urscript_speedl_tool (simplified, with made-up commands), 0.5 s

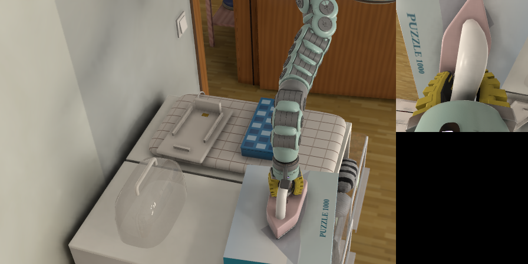R 131 1157 1120, 0 100 -1, -100 0 -3, 33. Camera 1329, -6 64 77, 100 10 0

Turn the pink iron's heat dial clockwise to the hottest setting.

speedl(in_tool([0.000, 0.001, 0.000, 0.00, 0.00, 0.01]), a=5)
rq_move(198)
